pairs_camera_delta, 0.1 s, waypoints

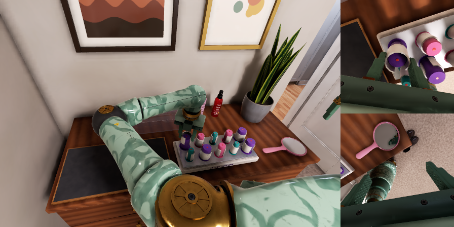R 660 17 644, -6 76 64, 99 11 -4, 110. L 70 98 720, -7 76 65, 95 25 -20, 44. Base. Camera 638, 6 -76 -64

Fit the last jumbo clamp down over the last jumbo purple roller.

R: position x=+0 y=-1 z=+1 rotation rx=-0.1 ry=+0.0 rz=+0.0 | L: position x=-1 y=+16 z=+13 rotation rx=-0.5 ry=-0.1 rz=-0.6 grip=-10 | base forward=+0 left=+0 turn_left=+0.0
